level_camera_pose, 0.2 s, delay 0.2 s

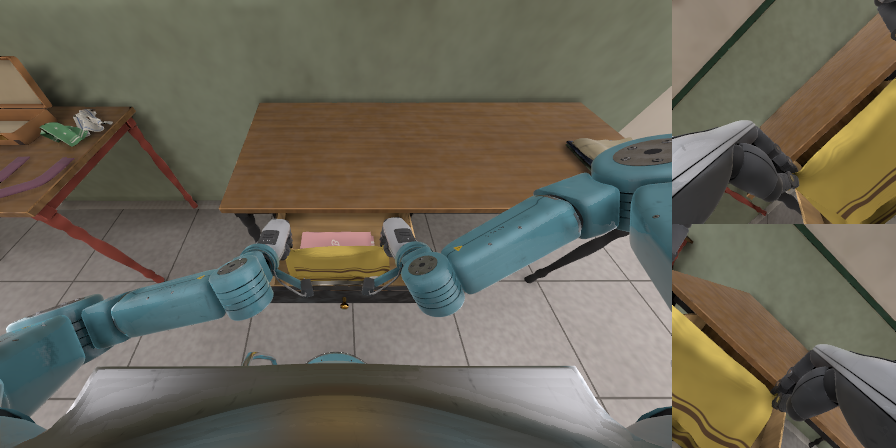R 120 467 267, 0 96 27, -1 -27 96, 0, tips 14 42 123, 22 50 125, 5 42 122. L -117 467 263, 0 96 28, 1 28 -96, 0, tips 15 -37 124, 22 -48 125, 5 -45 122. Base. Head 0 55. Camera 1399, 0 82 57, 100 0 0
R530617317500596527499473596000t500500500i500500500m500500500 L471617316500596528501528404000t500500500i500500500m500500500 B500500500 E500500

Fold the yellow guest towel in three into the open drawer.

R530620320500596528499472596000t506534481i496475486m500493496 L471620320500596528501528404000t505464481i496526485m500507496
